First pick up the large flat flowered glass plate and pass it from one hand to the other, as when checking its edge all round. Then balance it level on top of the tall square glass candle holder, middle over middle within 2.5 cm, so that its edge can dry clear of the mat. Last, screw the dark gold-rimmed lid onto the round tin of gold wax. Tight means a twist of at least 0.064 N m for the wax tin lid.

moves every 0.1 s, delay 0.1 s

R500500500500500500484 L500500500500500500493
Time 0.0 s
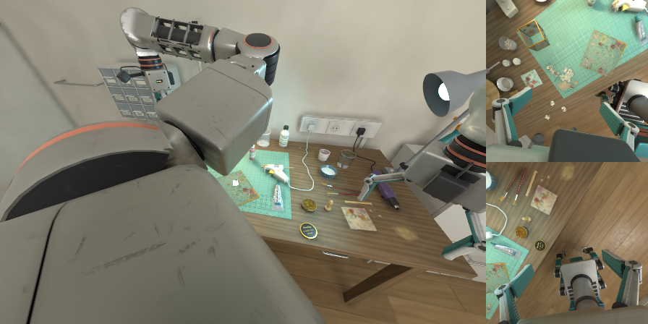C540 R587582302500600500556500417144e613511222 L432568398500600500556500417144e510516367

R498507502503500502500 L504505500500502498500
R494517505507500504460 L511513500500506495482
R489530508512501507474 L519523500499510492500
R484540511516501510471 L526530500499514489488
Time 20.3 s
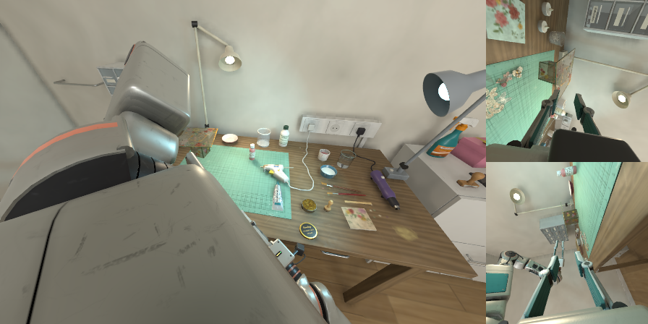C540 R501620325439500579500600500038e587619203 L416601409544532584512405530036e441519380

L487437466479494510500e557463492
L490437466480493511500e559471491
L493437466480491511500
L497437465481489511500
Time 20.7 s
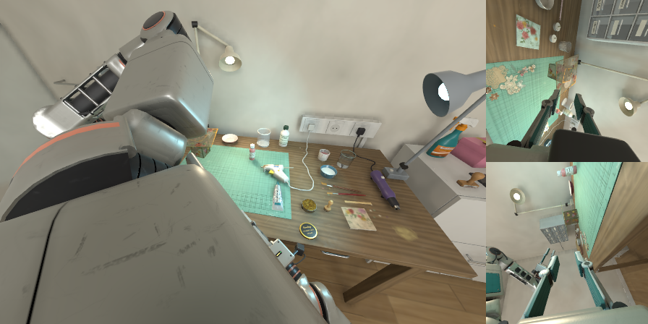C540 R501620325439500579500600500038e588619203 L411580397534557575520418553036e459506377

L501436465482488512500
L504437463483487512500
L507438462483486512500
L510440461484485512500
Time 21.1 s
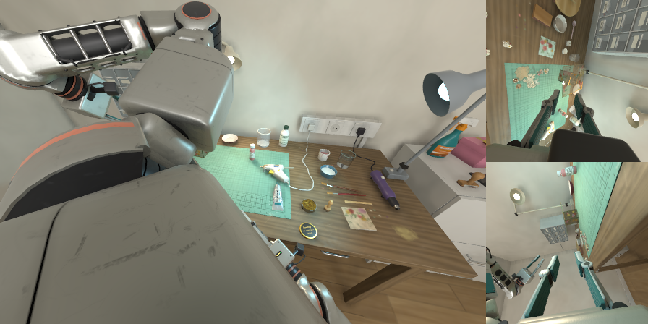C540 R501620325439500579500600500038e587619203 L411558385515575564522434572036e479504374

L514442459485485513500
L517444458486484514500
L521446456486484514500
L524447455486483514500
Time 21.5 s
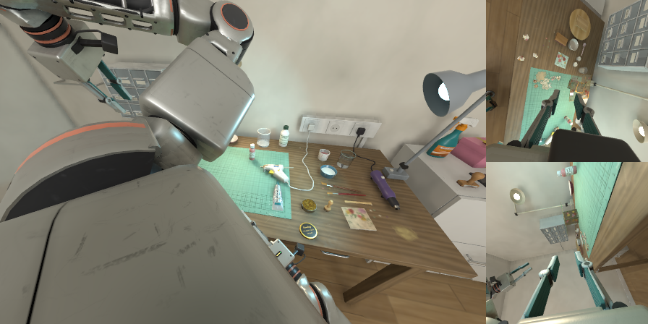C540 R501620325439500579500600500038e587619203 L415538372492586551516451585036e495505370

L527450453487483514500
L530453452488482514500
L534456451489482514500
L536459450489482514500e536516482
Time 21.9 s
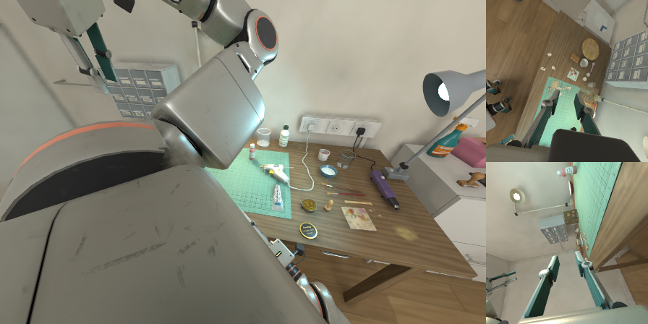C540 R501620325439500579500600500038e587619203 L423521356469588535505465593036e508508364

L539463449489482514500e534518482
L542466449490481515500e532520481
L545470449490481515500
L548474449491481515500
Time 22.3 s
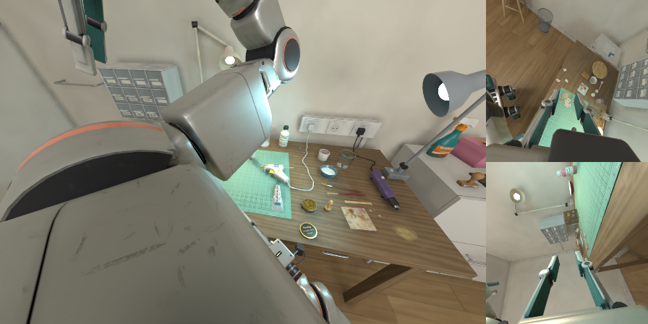C540 R501620325439500579500600500038e587619203 L436508339449584517491475596036e519514359

L550480449491481514500
L552484450492480514500
L555490451492479514500
L557495453493479514500e518540489
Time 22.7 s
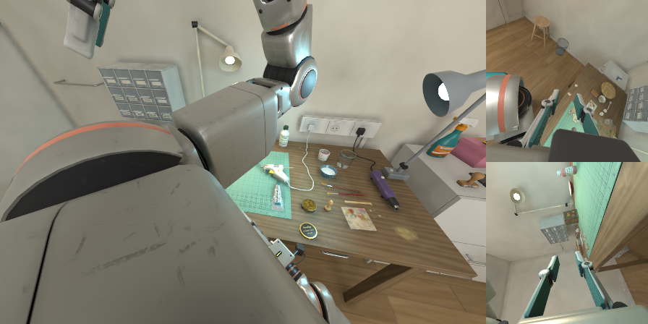C540 R501620325439500579500600500038e587619203 L452501322433574497474480594036e528524354

L559501455494478513500e516544490
L560507457495478513500e512546491
L561514461496477512500e502548501
L562522466497477511500e495550507
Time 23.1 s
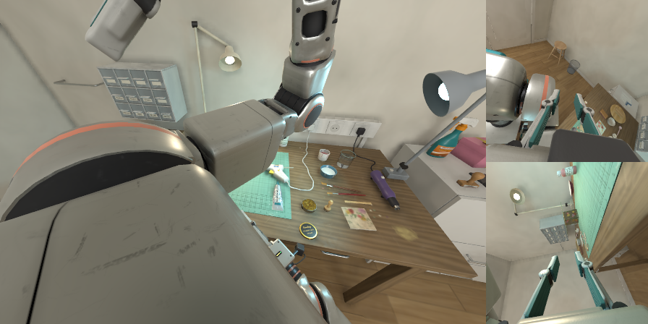C540 R501620325439500579500600500038e587619203 L471500307425562476455480587036e534538350

L561530472499476510500e490550509
L561536477501475509500e487549510
L558543483503475507500e482546512
L556548489506475506507
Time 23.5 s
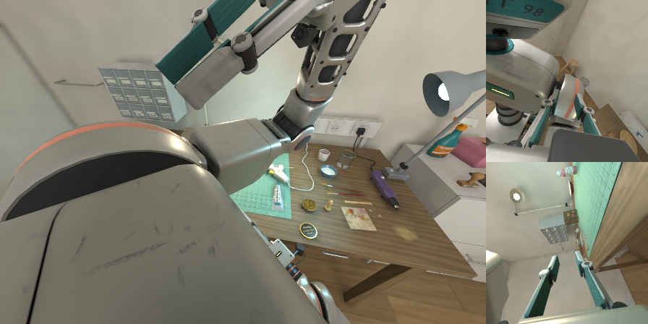C540 R501620325439500579500600500038e587619203 L492509296426551456437473573036e532555352

L553552496508476504500e463528531
L551555501510477503513e448510545
L548558506512478501500e439494552
L545560510513478500506e443489545
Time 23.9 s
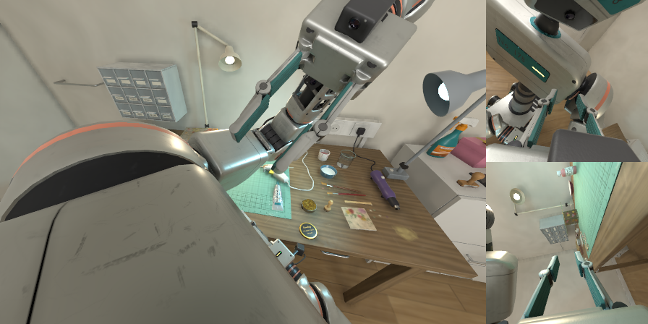C540 R501620325439500579500600500038e587619203 L509525293437551442423463552049e522566360

L543562514515479499500e449486537
L542563516516480498506e458486528
L541563519517481497500
L539562520518482496505
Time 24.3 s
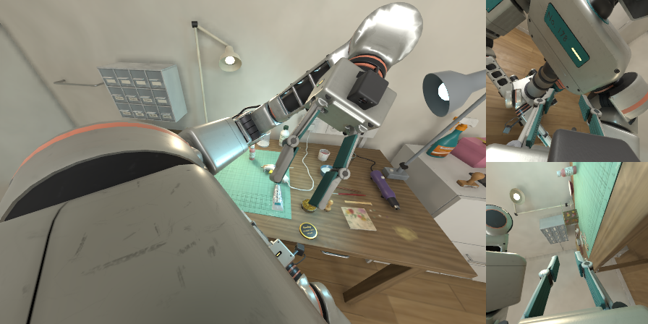C540 R501620325439500579500600500038e587619203 L524546296450560437414456526061e504562373

L538562521518483496500
L537563522519483496505
L535563524519484495500
L533563525520485495504
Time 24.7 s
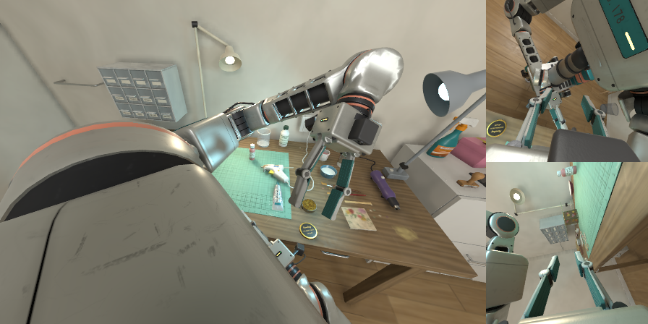C540 R501620325439500579500600500038e587619203 L537567303464573442410456500072e497561377

L532563526520486494500
L531563527521487494505
L529563528521487493500
L528563529521488493503e496514498
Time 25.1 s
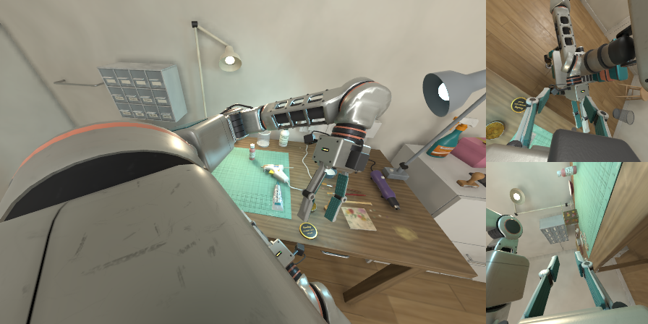C540 R501620325439500579500600500038e587619203 L548588312477586455410464476081e494562378

L527564530521489492500
L526564530522489492500
L523564531522490492500
L521561530522491492500
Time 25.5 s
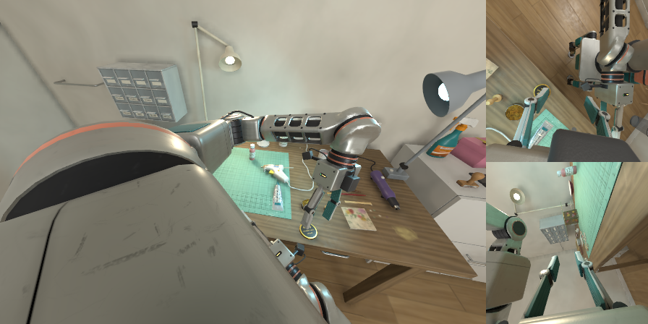C540 R501620325439500579500600500038e587619203 L558610322489596475412479457084e493567377

L517552526519493492500
L513540520514495494500
L508523512509497496500
hold
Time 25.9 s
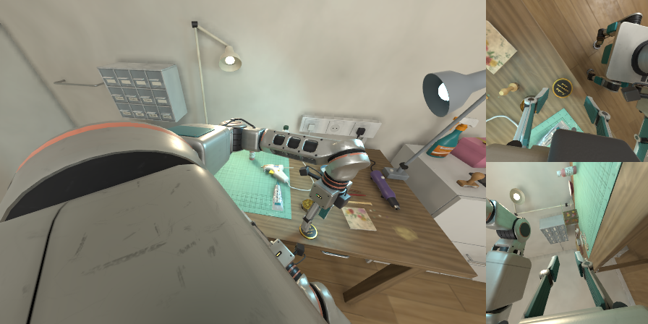C540 R501620325439500579500600500038e587619203 L564628331498600496416496446084e493572376

hold
hold
hold
L500514499500500499500
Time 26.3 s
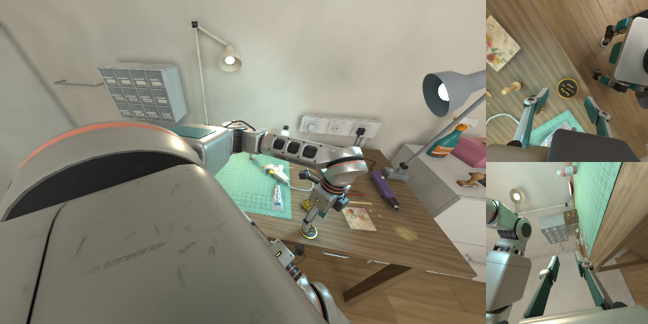C540 R501620325439500579500600500038e588619203 L565631332500600500416500445084e493573376

L500527499
L499537499e496513497
L500536500e497511497
L500528500e498508498
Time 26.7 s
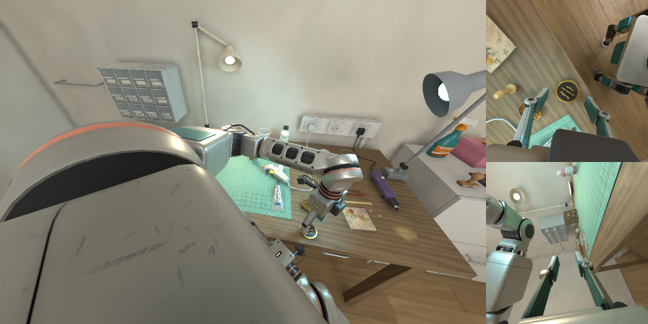C540 R501620325439500579500600500038e588619203 L565638332500600500416500445084e492576375

L500520500
L500511500
hold
hold
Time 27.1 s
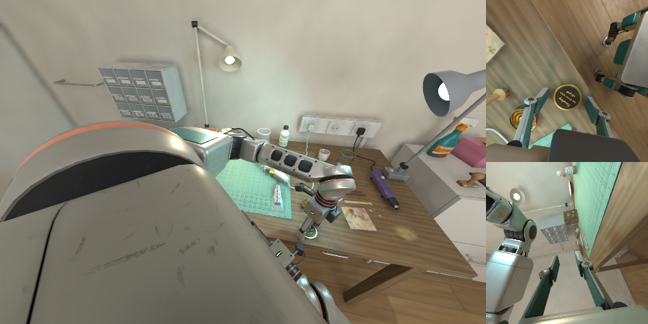C540 R501620325439500579500600500038e587619203 L564646332500600500416500445084e491579374

L500500500500500500460
L500500500500500500460
L500500500500500500460
L500500500500500500460
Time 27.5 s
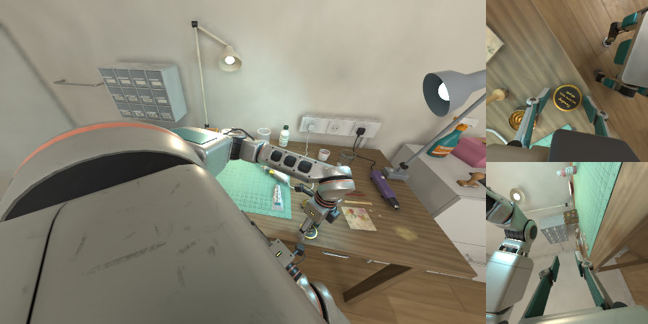C540 R501620325439500579500600500038e587619203 L565646332500600500416500445068e491579374

L500500500500500500490
L500500500500500500490
L500500500500500500490
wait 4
L500490500
L499479502500499500500
L497472515500495500500
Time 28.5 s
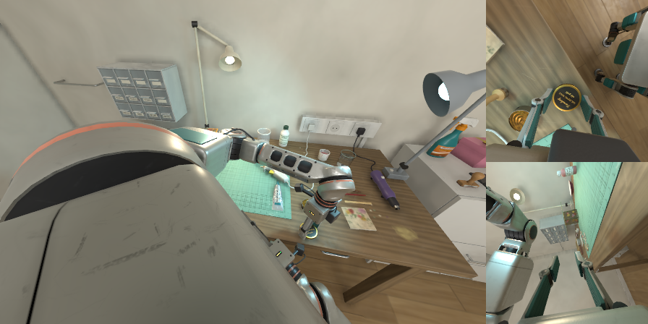C540 R501620325439500579500600500038e587619203 L564645332500600500416500445065e491579374

L493473531500489500500
L490482548500483500500
L487491560500478501500
L486497566500476501500
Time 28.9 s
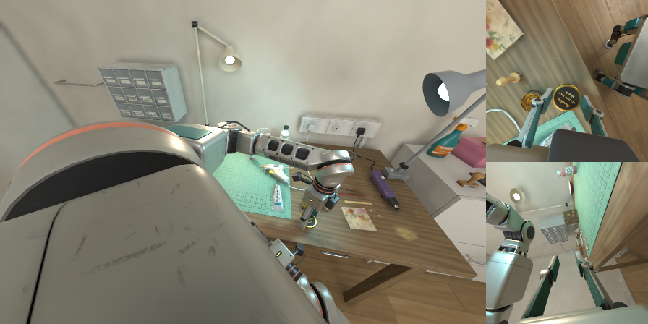C540 R501620325439500579500600500038e587619203 L563637340501600500422501437065e487574377

L486499566500476500500
L488500557500480500500
L490500544501484500500
L494500527
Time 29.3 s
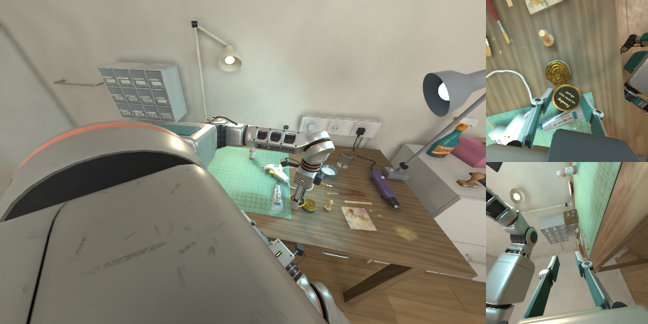C540 R501620325439500579500600500038e587619203 L558636361500600499442500419065e476572381

L497500513501495500500
hold
hold
hold
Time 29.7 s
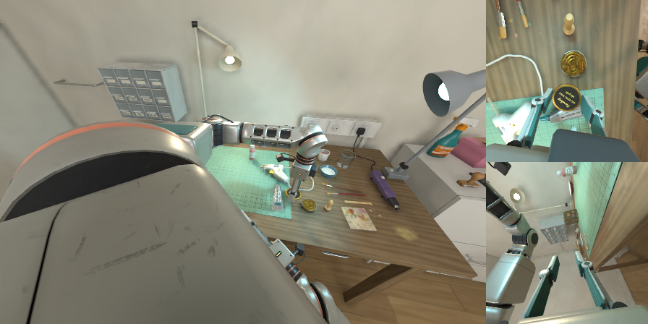C540 R501620325439500579500600500038e587619203 L557636368500600500449500414065e473571381

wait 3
L509501495
L518502489
L530504483
L536506479
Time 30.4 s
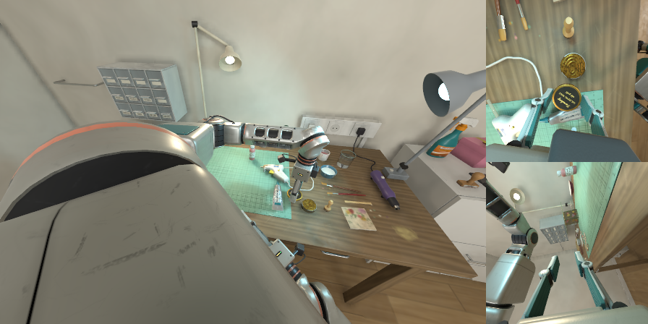C540 R501620325439500579500600500038e588619203 L559636367500600500449500414065e476572381

L536508479
L531510482
L520512488
L510513494
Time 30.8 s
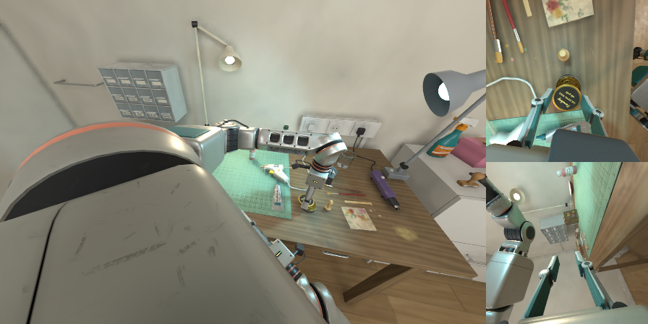C540 R501620325439500579500600500038e587619203 L570639360500600500449500414065e488574377

L503512498
L501508500
L500505500
hold
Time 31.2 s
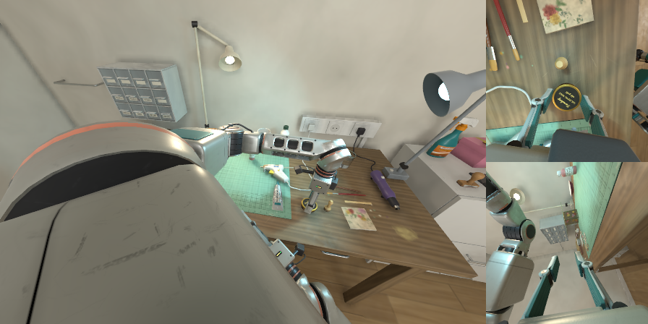C540 R501620325439500579500600500038e587619203 L573642359500600500449500414065e490576375

hold
L500503500500512500500
L500504500500525500500
L500504500500541500500
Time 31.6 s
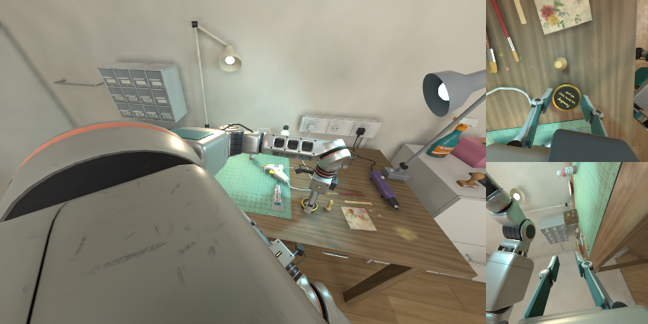C540 R501620325439500579500600500038e588619203 L573642359500600500444500417065e490576375

L500504500500553500500
L500504500500561500500
L500504500500564500500
L500504500500565501500
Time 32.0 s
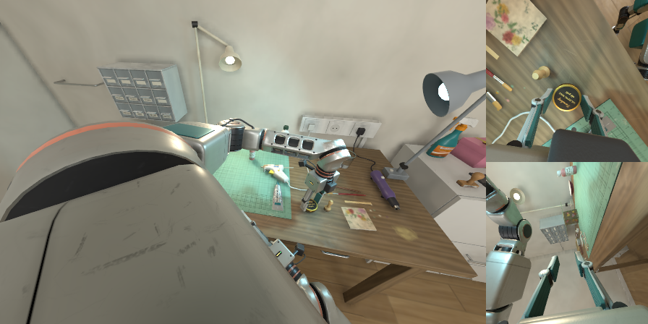C540 R501620325439500579500600500038e588619203 L573643359500600500407501463065e491572377

L500504500500565501500
L500504500500565501500
L499505500500565500500
L499505500500565500500
